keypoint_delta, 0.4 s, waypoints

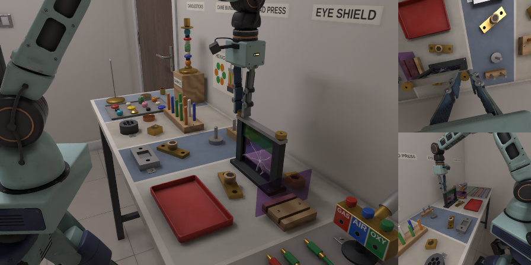R 116 284 793, 0 100 0, -49 0 87, 26. Base. Camera 461, -1 41 91, 100 1 0

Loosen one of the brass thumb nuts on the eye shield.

R501500500498500538502500463 B500500500
